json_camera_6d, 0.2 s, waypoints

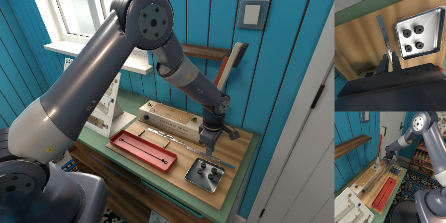R 162 148 721, 6 81 59, -55 52 -65, 13. Base. Camera 600, -6 -81 -59
{"arm": {"position": [0.162, 0.148, 0.721], "rotation": [0.832, 0.285, -0.476, -0.552, 0.520, -0.652], "gripper": 0.013}, "base": [0.000, 0.000, 0.000]}

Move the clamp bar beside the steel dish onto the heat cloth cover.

{"arm": {"position": [0.162, 0.153, 0.724], "rotation": [0.832, 0.285, -0.476, -0.551, 0.521, -0.652], "gripper": 0.013}, "base": [0.000, 0.000, 0.000]}
